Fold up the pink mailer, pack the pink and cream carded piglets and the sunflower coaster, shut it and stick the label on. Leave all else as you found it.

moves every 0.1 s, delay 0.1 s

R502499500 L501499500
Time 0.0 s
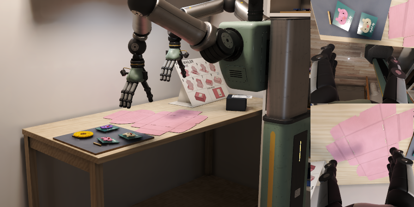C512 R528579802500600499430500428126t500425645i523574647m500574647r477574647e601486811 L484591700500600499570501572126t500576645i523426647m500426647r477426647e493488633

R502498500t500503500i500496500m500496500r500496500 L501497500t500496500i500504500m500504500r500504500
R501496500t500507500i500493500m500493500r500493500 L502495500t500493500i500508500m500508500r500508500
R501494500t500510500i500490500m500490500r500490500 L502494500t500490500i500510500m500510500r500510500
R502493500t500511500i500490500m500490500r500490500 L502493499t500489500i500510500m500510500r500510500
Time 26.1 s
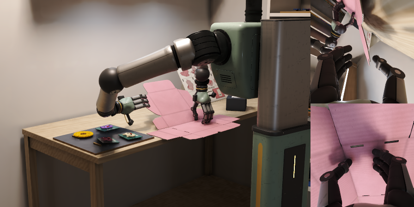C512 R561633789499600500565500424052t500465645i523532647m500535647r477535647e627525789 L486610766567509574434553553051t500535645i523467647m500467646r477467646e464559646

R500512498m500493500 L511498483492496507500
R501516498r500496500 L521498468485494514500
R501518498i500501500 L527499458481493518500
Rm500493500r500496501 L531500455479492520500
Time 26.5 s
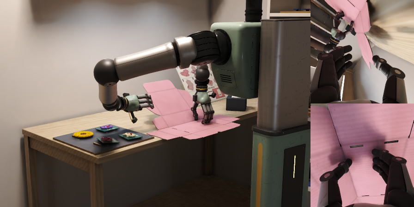C512 R561633789500600499565500424052t500464645i523531646m500534646r477534646e626526789 L493610754557534575422549538051t500535645i523467646m500467646r477467646e460546632

Rr500496501 L534501456479493521500
Ri500503501 L537502458479494523500e500475482
Rt500502500 L541505467483498525500e498484505
Ri500504501m500493501 L546508476487504527500
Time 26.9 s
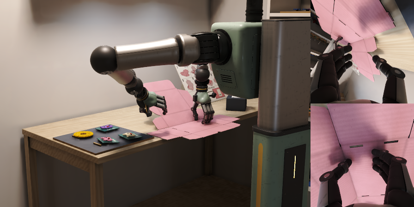C512 R561633789500600499565500424052t500464645i523531646m500534646r477534646e626526789 L506611737536566566407531520051t500535645i523467646m500467646r477467646e460537622

L550511486490509528500
Rr500495501 L550512492492511529500
Rt500502500i500505501 L545511496495511526500
L538509498496510521500
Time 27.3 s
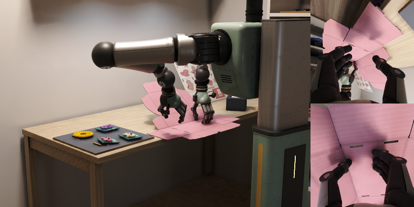C512 R561633789500600499565499424052t500465645i523532646m500534646r477534646e626526789 L526616730512584553405494531051t500535645i523467646m500467646r477467646e458535643

Ri500505502m500492501r500494502 L532509498496508517500
Rt500502501 L529508498496507516500
Ri500505502 L527507498497506515500
L525507499497506514500
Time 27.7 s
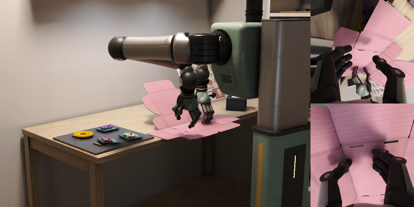C512 R561633789500600499565499424051t500465645i523532647m500534647r477534647e626526789 L539619729497587549414473543051t500535645i523467646m500467646r477467646e469532681

Rt500502500i500506501m500491500r500493501 L525507498497506514500e570482572
L525508499498505514500e586468567
L527513502498505514500e591474554
Rm500490500r500492501 L530518504497505514500e592486540
